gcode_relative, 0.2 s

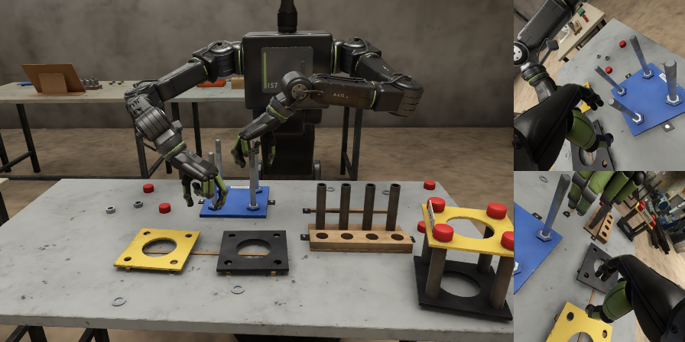R 548 -198 912, 7 -1 -100, 7 100 0, 54, tips 15 12 124, 24 82 125, 7 81 125, -10 40 66, -21 39 60. L 428 -79 972, 3 1 -100, -4 100 1, 54, tips 15 -12 124, 24 -81 126, 6 -82 125, -10 -40 63, -21 -38 58. Base. Camera 1400 13 1359, -92 -9 -39, -8 100 -3

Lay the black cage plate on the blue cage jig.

T1 G91 G1 X25.2 Y28.4 Z-23.8 A0.0 B-0.7 C3.1 S53.7
T2 G91 G1 X31.9 Y16.3 Z-23.0 A0.0 B-1.0 C0.3 S54.2
T2 M100 (ring) 0.0 0.1 1.1
T2 M100 (little) -0.1 -0.3 1.5
